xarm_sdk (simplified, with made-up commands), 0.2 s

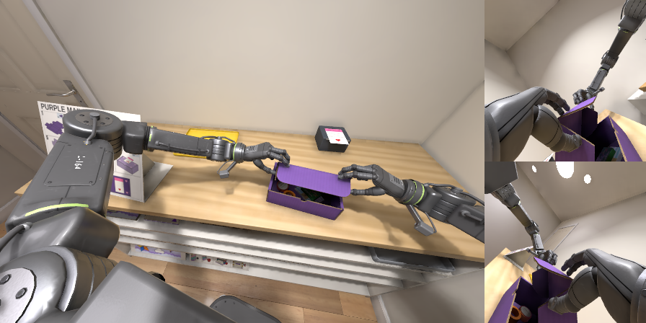R 498 -137 149, 8 81 -58, 5 58 82, 49, tips 13 9 105, 20 70 105, 5 71 105, -8 33 56, -18 33 50. L 490 49 150, 14 -81 -58, -9 57 -82, 44, tips 14 -11 104, 20 -67 106, 5 -67 105, -8 -34 55, -18 -33 49. Base. Camera 130 30 508, 67 26 -70, 37 -93 0
right.set_servo_cartesian([497.6, -137.5, 149.1, 125.3, 0.0, 174.6])
right.set_gripper_position(515)
right.move_thumb(13.2, 9.0, 104.9)
right.move_index(20.2, 70.3, 105.3)
right.move_middle(4.9, 70.7, 105.5)
right.move_ring(-8.3, 33.4, 55.8)
right.move_little(-18.1, 33.1, 49.7)
left.set_servo_cartesian([490.0, 49.2, 150.0, -125.1, 0.2, -170.5])
left.set_gripper_position(462)
left.move_thumb(13.6, -10.9, 104.4)
left.move_index(20.0, -67.1, 105.6)
left.move_middle(4.9, -67.5, 104.7)
left.move_ring(-8.4, -34.2, 54.7)
left.move_little(-18.3, -33.0, 48.8)
base.move(0.0, 0.0, 0.0)

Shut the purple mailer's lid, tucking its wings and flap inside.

right.set_servo_cartesian([510.6, -150.6, 209.6, 124.7, -0.2, 169.9])
right.set_gripper_position(516)
right.move_thumb(12.2, 9.0, 104.4)
right.move_index(20.1, 70.4, 105.3)
right.move_middle(4.9, 70.8, 105.5)
right.move_ring(-8.3, 33.9, 55.6)
right.move_little(-17.8, 33.2, 49.0)
left.set_servo_cartesian([530.7, 76.7, 184.9, -131.6, -0.1, -167.8])
left.set_gripper_position(453)
left.move_thumb(12.5, -12.0, 104.4)
left.move_index(20.0, -66.9, 105.6)
left.move_middle(5.0, -66.8, 104.6)
left.move_ring(-8.4, -34.2, 54.4)
left.move_little(-18.0, -33.0, 48.4)
